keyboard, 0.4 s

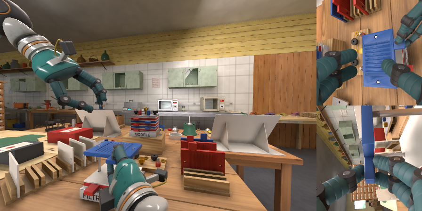R -117 156 281, -55 3 83, 1 100 -3, 5, tips 0 -11 143, 12 12 145, -12 11 145. L -181 -1 299, 59 75 31, -24 53 -81, 29, tips 0 24 145, 12 -23 147, -12 -22 146. Base. Head 1 1. Camera 292, 0 3 100, 100 0 0

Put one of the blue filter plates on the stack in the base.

R> d1 f40 k3 q1 j1 x5 L> a60 f30 w13 k4 e1 j9 x12 thumb 0 0 1 index 0 1 1 middle 0 0 1
